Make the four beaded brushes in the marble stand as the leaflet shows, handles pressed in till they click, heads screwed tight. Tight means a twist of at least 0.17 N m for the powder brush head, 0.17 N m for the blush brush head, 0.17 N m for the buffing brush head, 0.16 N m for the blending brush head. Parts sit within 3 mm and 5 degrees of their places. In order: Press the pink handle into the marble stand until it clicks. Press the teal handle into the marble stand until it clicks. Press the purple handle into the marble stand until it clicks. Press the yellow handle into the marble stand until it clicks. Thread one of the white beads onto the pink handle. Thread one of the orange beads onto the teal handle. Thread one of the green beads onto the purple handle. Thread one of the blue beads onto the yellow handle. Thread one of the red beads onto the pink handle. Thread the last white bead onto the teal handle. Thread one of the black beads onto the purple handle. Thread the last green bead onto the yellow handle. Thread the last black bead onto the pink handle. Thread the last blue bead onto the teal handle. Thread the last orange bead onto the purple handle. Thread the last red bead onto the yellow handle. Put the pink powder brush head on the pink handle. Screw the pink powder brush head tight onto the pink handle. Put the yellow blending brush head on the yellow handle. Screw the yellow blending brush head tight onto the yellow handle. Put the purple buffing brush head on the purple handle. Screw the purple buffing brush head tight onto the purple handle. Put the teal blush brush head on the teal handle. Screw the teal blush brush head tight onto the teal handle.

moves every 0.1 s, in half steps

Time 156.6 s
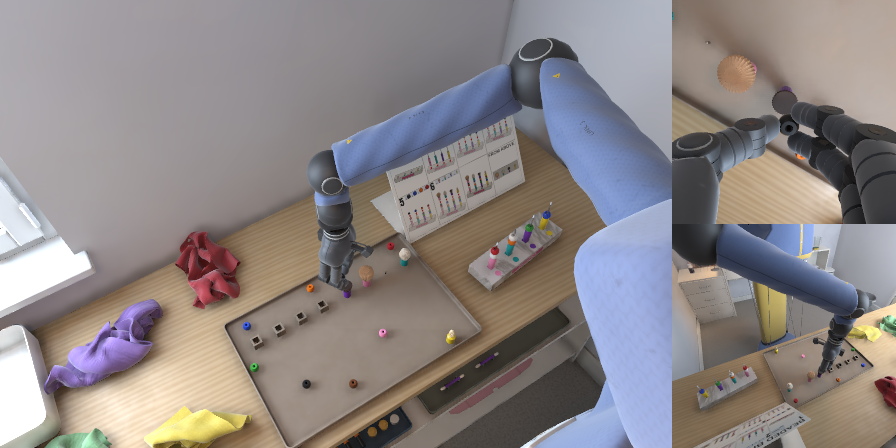C552 R493790439501600504454504411007t500485677i515516678m485515678e584656450

R604474528498480499500
R602476527498480499500e604474506
R605478527501480498500e599472502
R603476526501480498500e604474497
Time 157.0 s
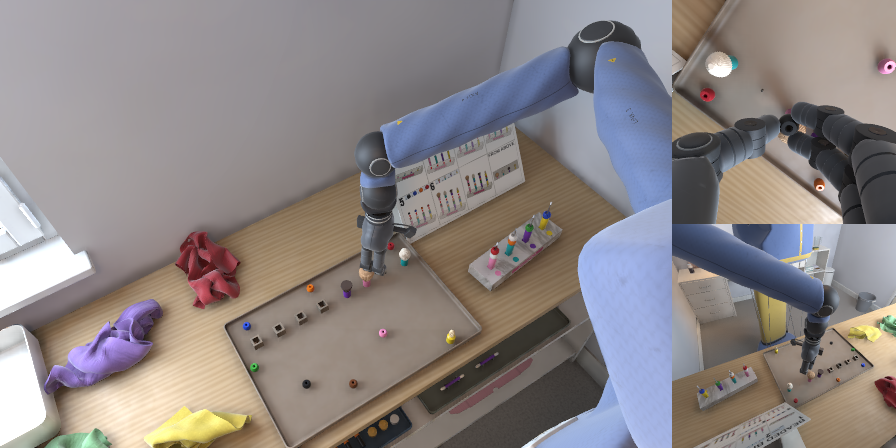C552 R516785445501600504468504405007t500485677i515516678m485515678e608650451

R605476527499478497500e606482492
R605476527498478499500e604482486
R604476528500480500500e609478482
R604476528501480498500
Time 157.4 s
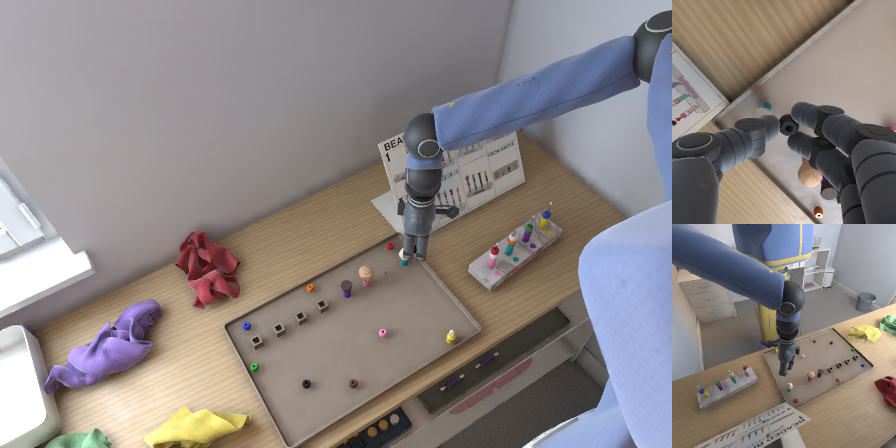C552 R539780452500600504484504401007t500485677i515516678m485515678e632645448

R603474526501480498500
R602474527500480500500
R605476527500480500500e601490462
R605476527501480498500e595490460
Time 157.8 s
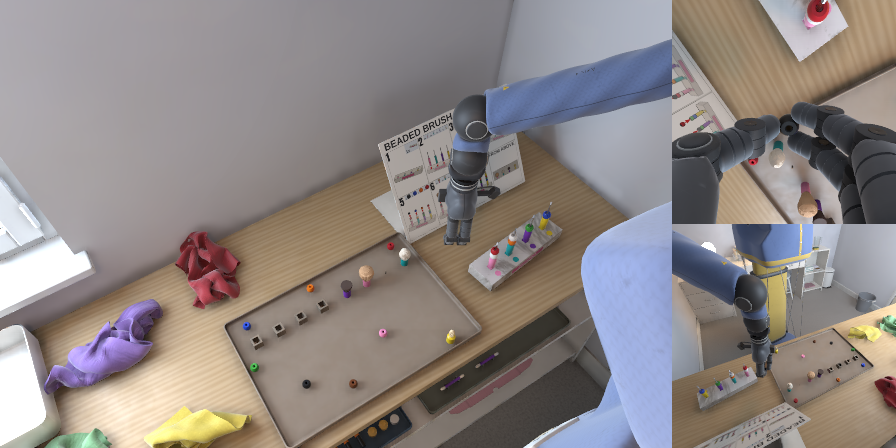C552 R562775458499600504499504400007t500485677i515516678m485515678e656642441

R602476527501480498500e594492457
R604476528501480498500e594494452
R605476527501480498500e590498448
R602476527500480500500e585500448
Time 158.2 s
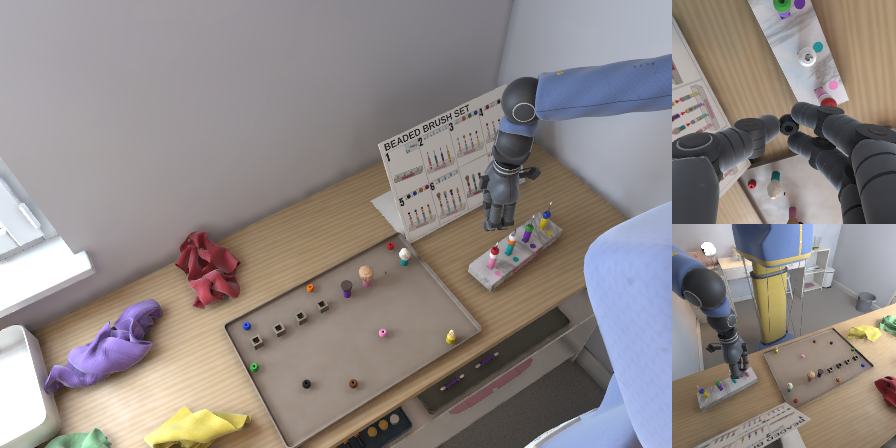C552 R585770465499600504515504401007t500485677i515516678m485515678e677640430

R602476527500480500500
R600476527501480498500
R593480523501482498500
R570494516501486498500
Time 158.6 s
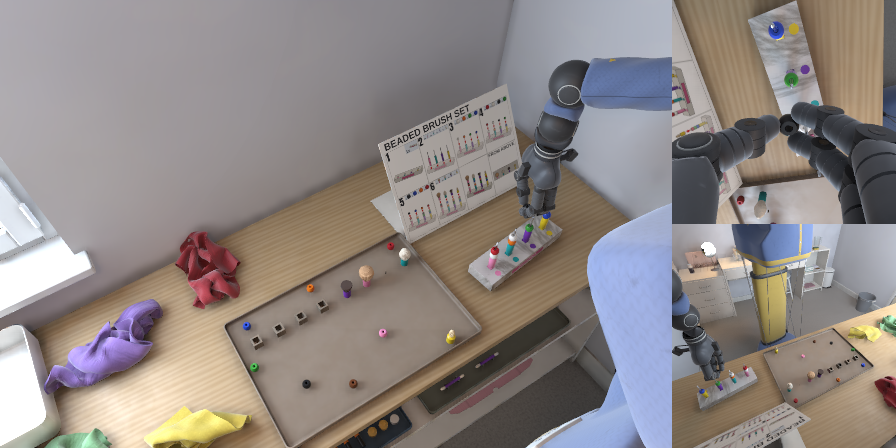C552 R606767471498600503529504404007t500485677i515516678m485515678e693641418

R546508511501490498500
R522508506
hold
hold
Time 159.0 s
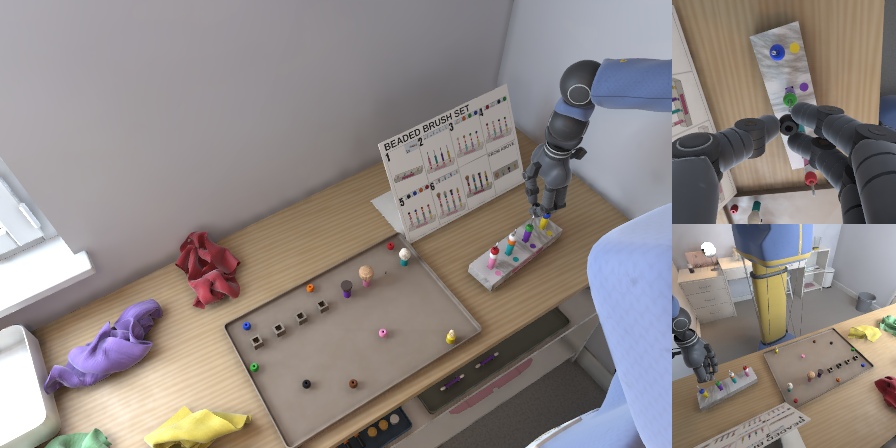C552 R611768472499600503532503405007t500485677i515516678m485515678e696642415

hold
R500496496
Rt500504499i500495498
R500496496
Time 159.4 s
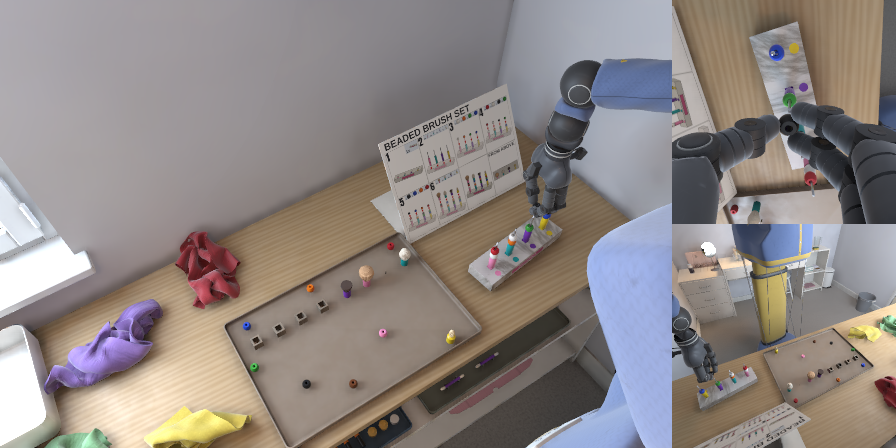C552 R611768472499600503532504405007t500485677i515516678m485515678e697642415

R498496495
hold
hold
hold
R502514496
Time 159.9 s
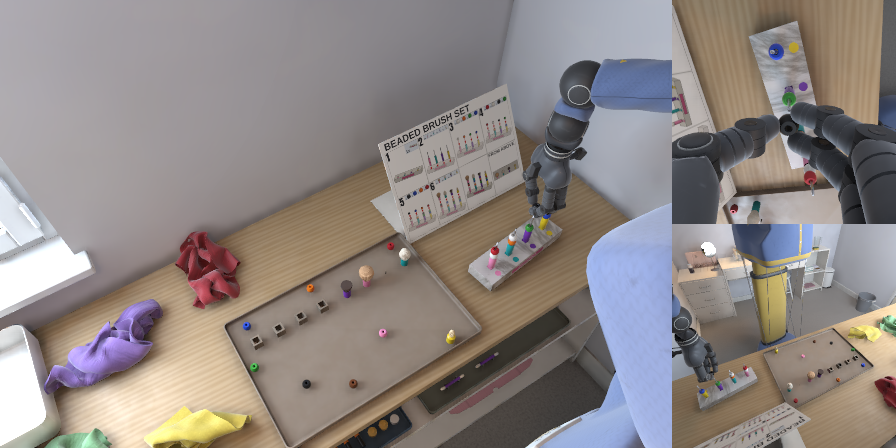C552 R610768472499600503532504405007t500485677i515515678m485514678e697642415

R502532496
R499530497
R500520496
R500516496
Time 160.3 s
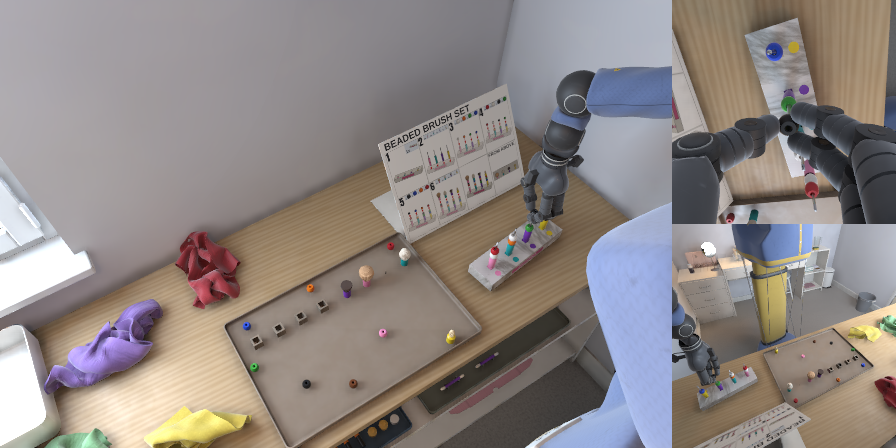C552 R611775472499600503532503405007t500485677i515515678m485514678e695643417

R502520496
R500532496t500503499i500497499
R499540497m500498499
R499534497
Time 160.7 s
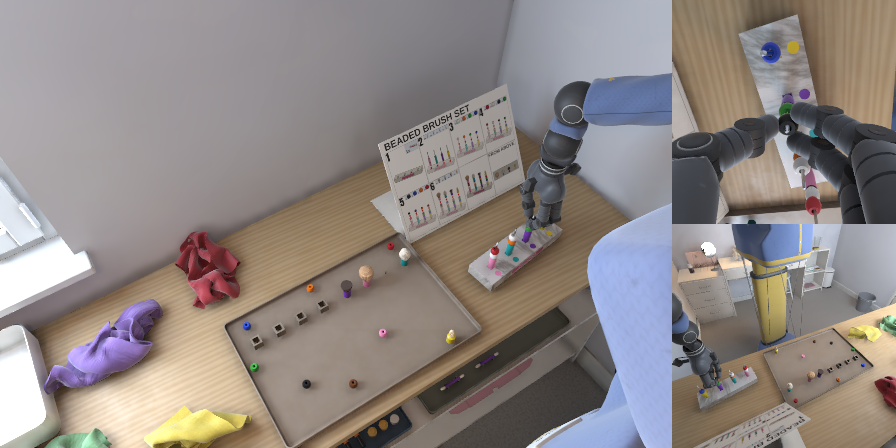C552 R611781471499600503532503405007t500485677i515515678m485514678e693644418

R499524497t500504498
R499510497
hold
hold
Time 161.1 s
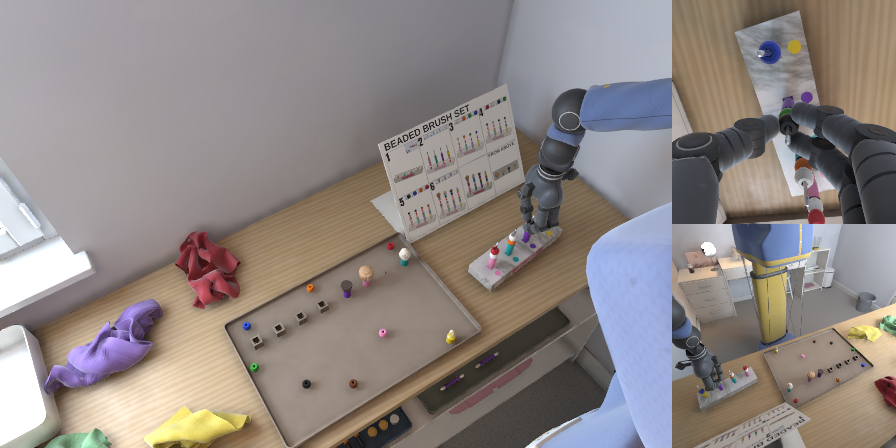C552 R611785472499600503532504405007t500485677i515515678m485514678e692645419

hold
Rt500502500i500498500m500499500
Rt500500501i500500501m500500501
Rt500498500i500502500m500502500
Rt500497500i500503500m500503500
Rt500496499i500504499m500504499
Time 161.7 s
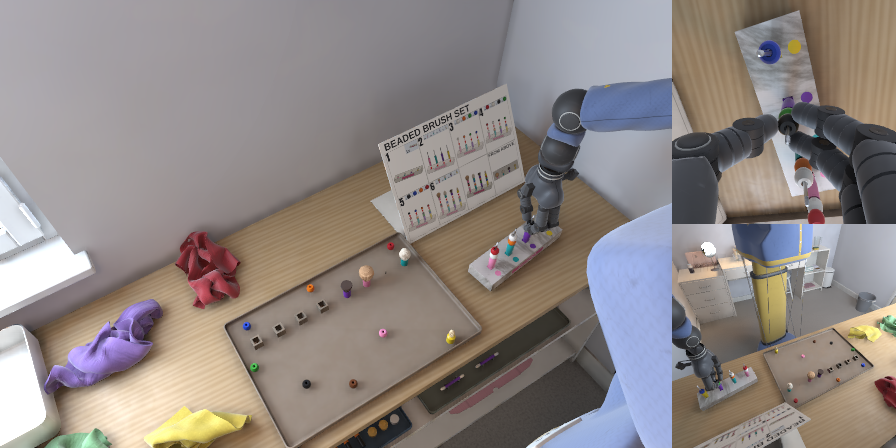C552 R611786472499600503532504405011t500483677i515517678m485515678e692645419

Rt500494500i500506500m500506500
hold
R500496496t500497500i500502501
hold
